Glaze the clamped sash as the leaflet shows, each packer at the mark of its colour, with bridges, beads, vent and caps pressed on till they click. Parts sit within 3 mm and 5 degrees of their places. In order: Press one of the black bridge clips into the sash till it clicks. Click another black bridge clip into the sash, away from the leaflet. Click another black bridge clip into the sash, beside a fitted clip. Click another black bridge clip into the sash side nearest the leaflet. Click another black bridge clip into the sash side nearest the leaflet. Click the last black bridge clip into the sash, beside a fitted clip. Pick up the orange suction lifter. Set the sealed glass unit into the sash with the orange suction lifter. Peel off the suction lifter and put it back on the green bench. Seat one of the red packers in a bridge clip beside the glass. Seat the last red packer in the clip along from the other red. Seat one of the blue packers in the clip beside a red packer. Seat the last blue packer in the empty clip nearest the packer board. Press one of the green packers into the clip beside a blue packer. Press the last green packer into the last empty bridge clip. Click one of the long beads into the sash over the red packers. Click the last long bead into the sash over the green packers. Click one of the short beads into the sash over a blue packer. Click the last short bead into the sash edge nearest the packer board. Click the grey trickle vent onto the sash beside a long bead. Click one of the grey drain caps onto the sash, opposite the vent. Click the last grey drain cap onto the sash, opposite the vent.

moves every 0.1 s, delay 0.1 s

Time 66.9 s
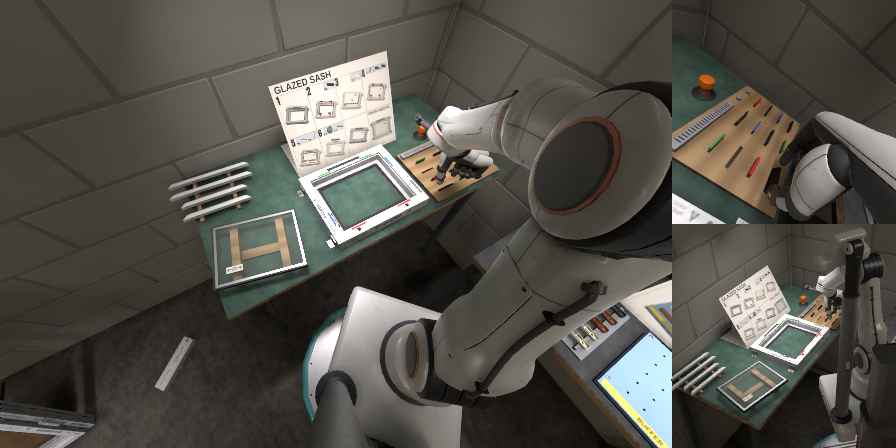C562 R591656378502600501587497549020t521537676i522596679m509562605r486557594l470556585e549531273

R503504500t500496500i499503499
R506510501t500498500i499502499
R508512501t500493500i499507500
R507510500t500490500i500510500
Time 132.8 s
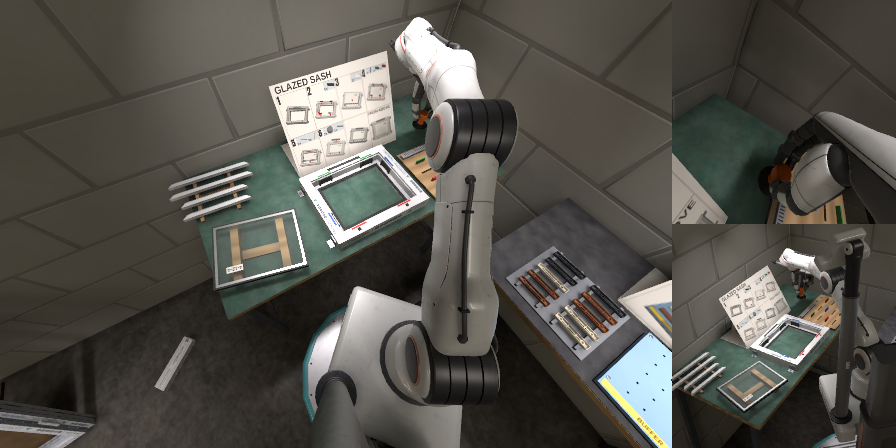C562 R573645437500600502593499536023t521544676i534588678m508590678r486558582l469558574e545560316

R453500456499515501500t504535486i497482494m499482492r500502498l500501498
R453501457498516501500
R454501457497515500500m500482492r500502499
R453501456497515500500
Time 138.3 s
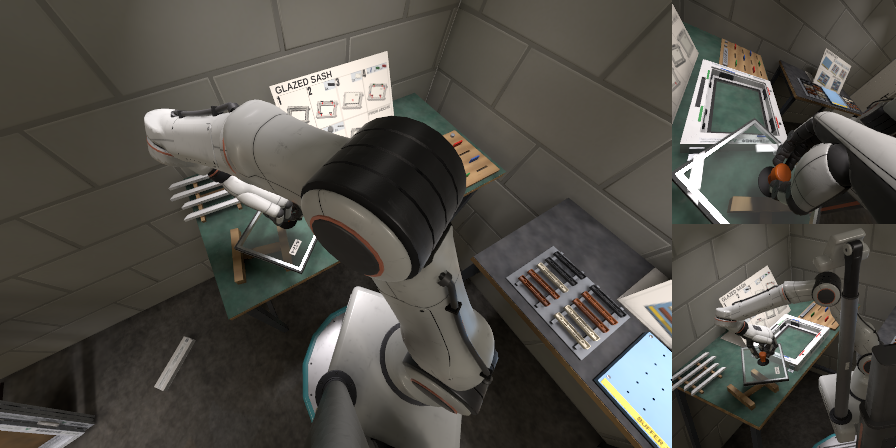C562 R467640338502600502600498496022t522544676i535587678m509590678r485561579l469559572e511538273

R521495512502476499500
R520495512502476499500
R520495512502476499500
R521495512501477499500
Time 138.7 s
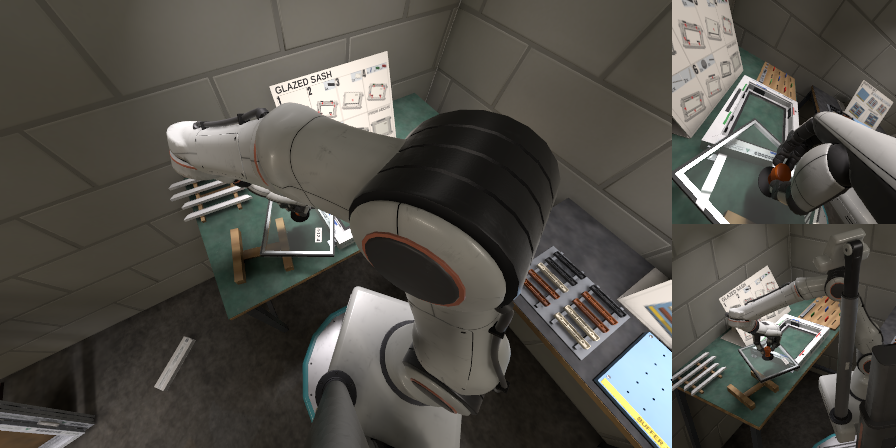C562 R475641343501600503595498531022t522544676i535587678m509590678r485561579l469559572e521533267

R521494512501477500500
R520494513502477500500
R520494512502476499500
R520494512502476499500
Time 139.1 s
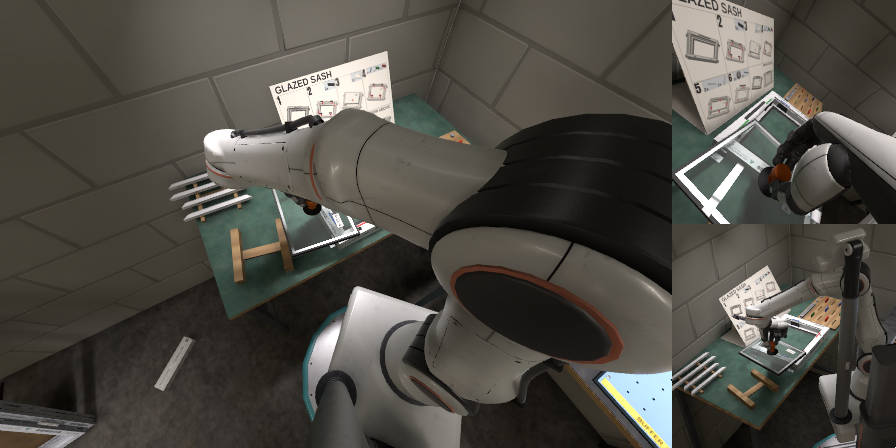C562 R484641348500600503578498563022t522544676i535587678m509590678r485561579l469559572e533529259

R520494512502477500500
R521494513502477500500
R520494513502477500500
R520494512502476500500
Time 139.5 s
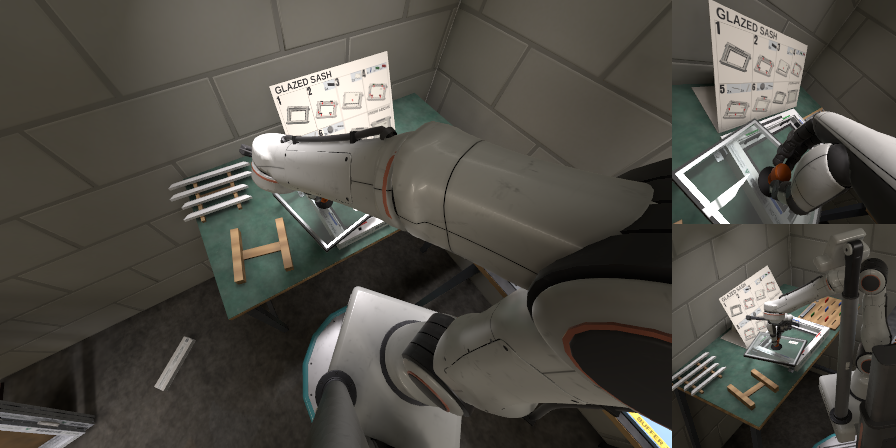C562 R492641354499600503551498586022t522544676i535586678m509590678r485561579l469559572e543527251

R520494512502477500500
R520494512501477500500
R519494512501478500500
R518493511502479501500
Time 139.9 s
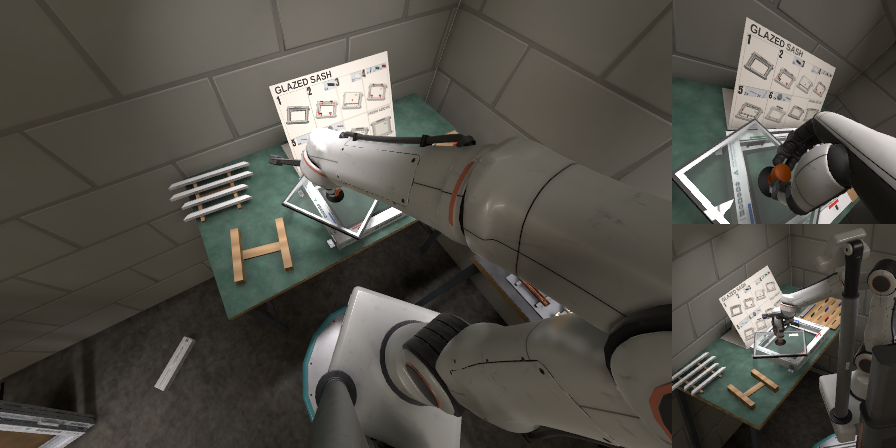C562 R501641359498600501517499599022t522544676i535586678m509590678r485561579l469559572e547527245

R515493510502483501500
R512493508502487500500
R510493506502489500500
R511494506502489501500
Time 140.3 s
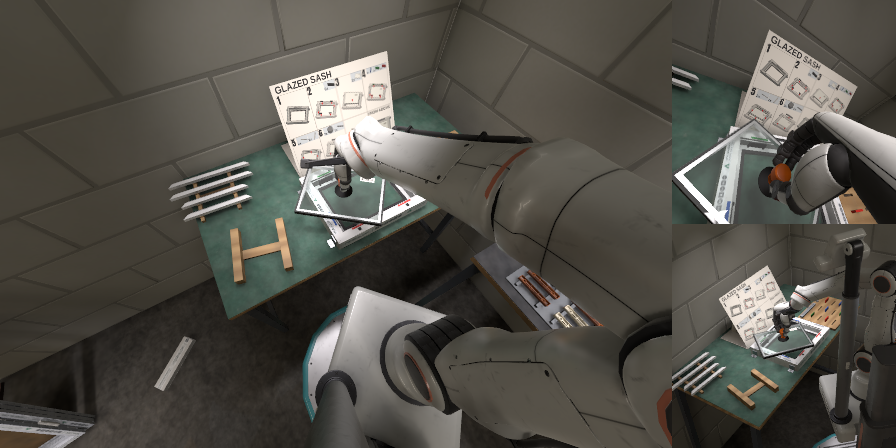C562 R506641363497600501492498600022t522544676i535586678m509590678r485561579l469559572e547527243

R510494506501490501500
R510495506501490500500
R510494505501490500500
R510495505501490500500
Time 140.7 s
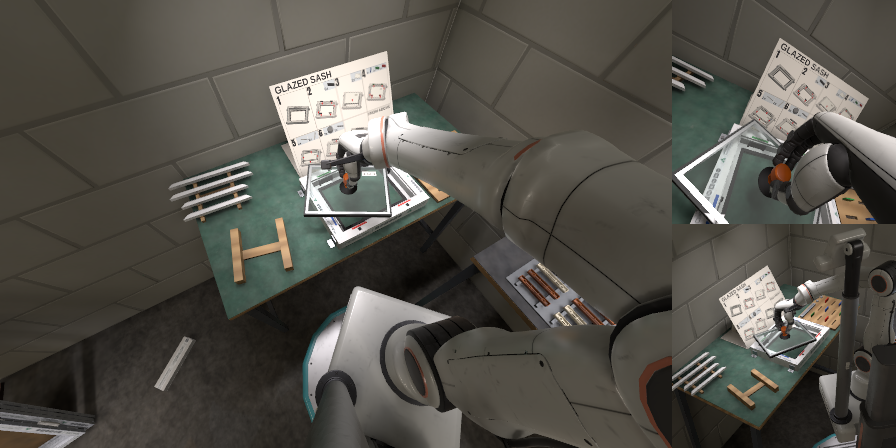C562 R510641365497600502476498597022t522544676i535586678m509590678r485561579l469559572e546527244

R510495505501490500500
R510496506500489500500
R511495507500487500500
R512495507501486501500i496482493
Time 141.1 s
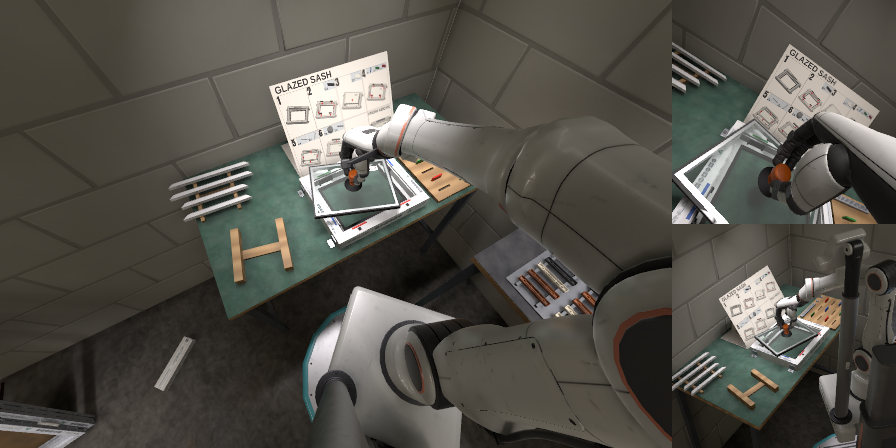C562 R514640368497600501460498592022t522544676i535586678m509590678r485561579l469559572e546527249

R515497508501483501500
R518498510501480500500
R515504509500483500500
R509511505500490500500
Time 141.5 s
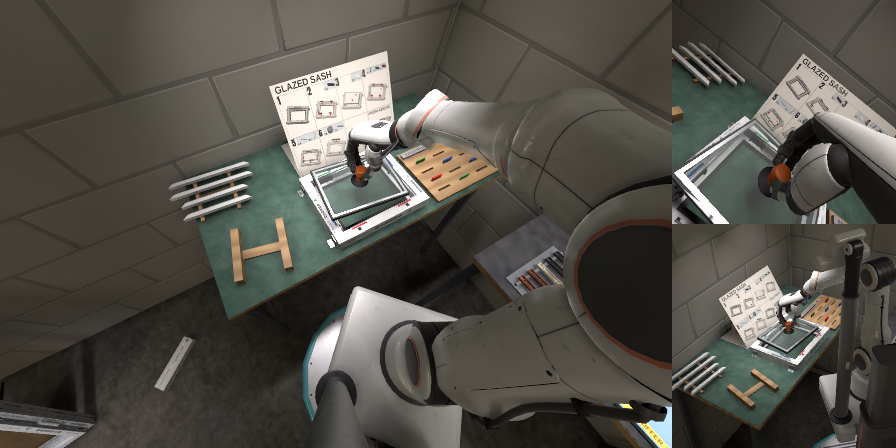C562 R521641372496600501437497578022t521544676i534586678m509590678r485561579l469559572e546528259

R504510501500496500500
hold
hold
hold
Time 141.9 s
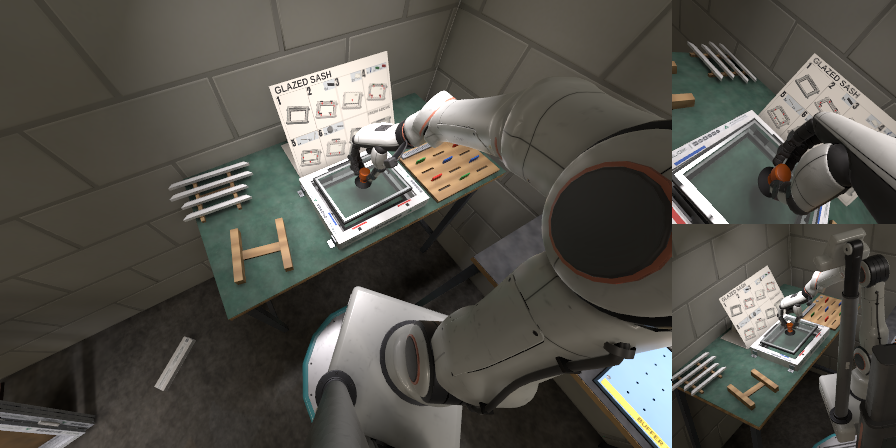C562 R522645373496600500433497574022t521544676i534586678m509590678r485561579l469559572e546528263

hold
hold
R503502499
R504509499501501501500
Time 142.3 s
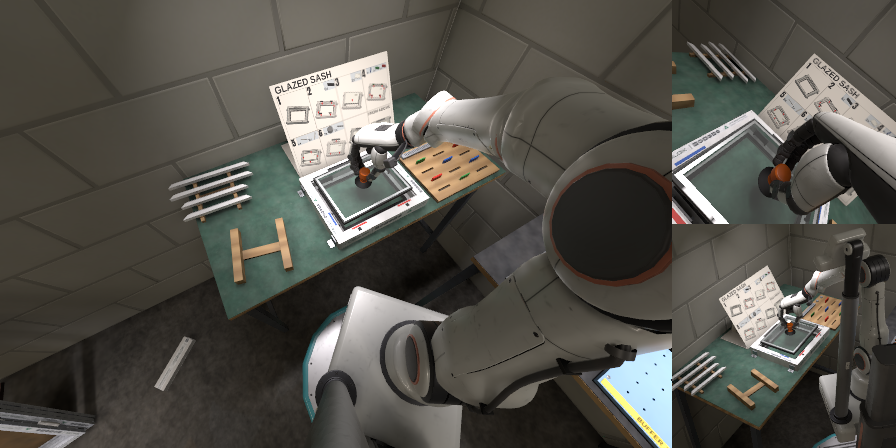C562 R522645373496600500433497574022t521544676i534586678m509590678r485561579l469559572e546529263

R504513498
R502512499
R501510499500501500500
R501509499
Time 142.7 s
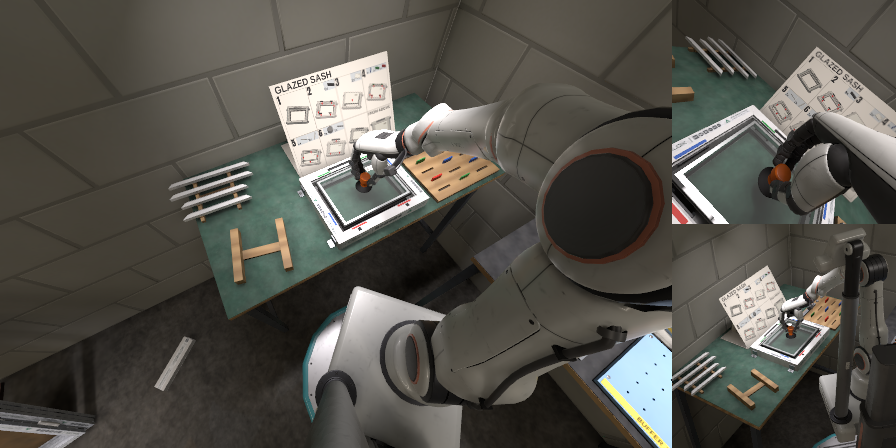C562 R523653373495600501433497575022t522544676i534586678m509590678r485561579l469559572e547529267

R500507499
R500504499
R500500499
hold
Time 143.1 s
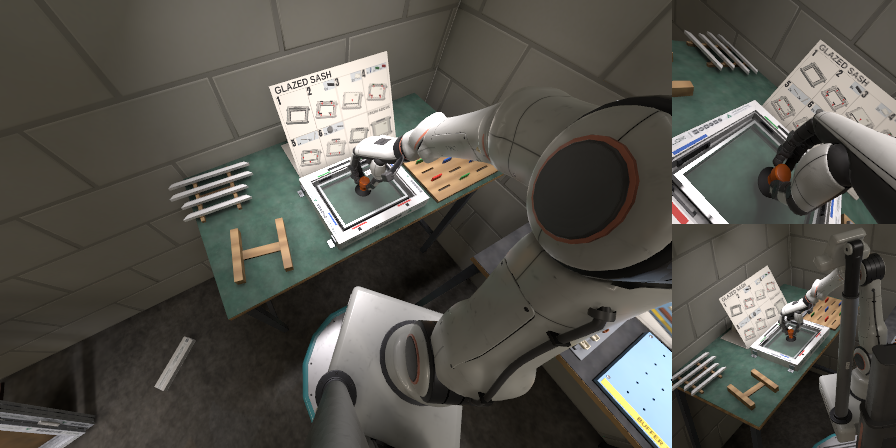C562 R523656373495600500434497575022t522544676i534586678m509589678r485561579l469559572e547530269

hold
R497499502495500496500
R494499506490500491500
R492498508487500489500
